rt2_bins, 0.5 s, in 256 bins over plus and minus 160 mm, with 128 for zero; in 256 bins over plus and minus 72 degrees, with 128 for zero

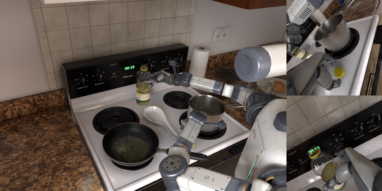R 528 -547 1060, 86 20 -47, 23 -97 0, 96, tips 15 -12 123, 21 106 124, 4 106 125, -13 107 122, -28 104 102. L 255 -281 953, 0 1 -100, -15 99 0, 52, tips 15 -14 124, 24 -80 125, 6 -81 125, -10 -40 66, -21 -39 60. Camera 283 492 1664, 21 -81 -55, -96 -28 4

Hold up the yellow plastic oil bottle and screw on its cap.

0 149 133 125 128 128 128 34 128 135 129 128 120 129 128 122 128 128 120 128 128 122 131 127 128 112 128 128 128 163 129 116 127 128 134 128 128 134 128 128 128 126 128 128 127
